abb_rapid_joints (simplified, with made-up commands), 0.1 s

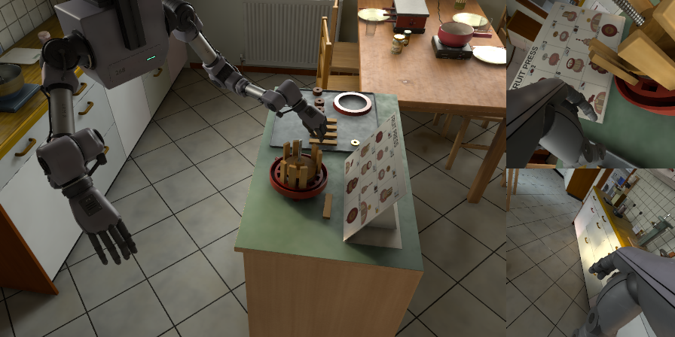R joints 41 28 99 29 -102 4, 593 -425 1182, 0 0 -100, 100 0 0, 96, tips 15 -12 123, 26 105 124, 5 106 125, -16 106 122, -40 102 103. L joints -1 29 97 10 -51 -5, 508 483 911, 15 35 -92, -98 14 -11, 20, tips 15 -22 124, 23 -70 126, 5 -44 74, -11 -40 66, -27 -38 59. Torso joints 784. Base. Camera 1247 -608 1929, -53 52 -67, 72 70 -3
T_ROB_R: MoveAbsJ [41.0,28.4,99.2,29.0,-102.1,4.4], v10, fine, tool0;
T_ROB_R: g_MoveTo 96.0;
T_ROB_R: Set_thumb [15.0,-12.1,123.1];
T_ROB_R: Set_index [25.9,105.4,124.4];
T_ROB_R: Set_middle [5.0,106.3,125.3];
T_ROB_R: Set_ring [-16.1,106.2,121.7];
T_ROB_R: Set_little [-39.7,102.0,103.2];
T_ROB_L: MoveAbsJ [-1.0,28.6,97.3,10.4,-50.7,-4.8], v10, fine, tool0;
T_ROB_L: g_MoveTo 19.9;
T_ROB_L: Set_thumb [14.9,-22.1,124.2];
T_ROB_L: Set_index [22.6,-70.3,125.6];
T_ROB_L: Set_middle [5.0,-43.7,73.9];
T_ROB_L: Set_ring [-11.3,-40.2,66.0];
T_ROB_L: Set_little [-27.1,-37.8,59.3];
Set_torso [783.7];
Set_base [0.0,0.0,0.0];

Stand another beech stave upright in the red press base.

T_ROB_L: MoveAbsJ [-8.0,37.6,97.0,24.1,-40.9,-14.0], v600, fine, tool0;
T_ROB_L: Set_thumb [14.7,-21.8,123.8];
T_ROB_L: Set_index [22.7,-70.4,125.6];
T_ROB_L: Set_middle [5.0,-43.7,74.0];
T_ROB_L: Set_ring [-11.5,-40.0,65.5];
T_ROB_L: Set_little [-27.4,-37.7,58.5];
Set_base [0.0,0.2,0.0];
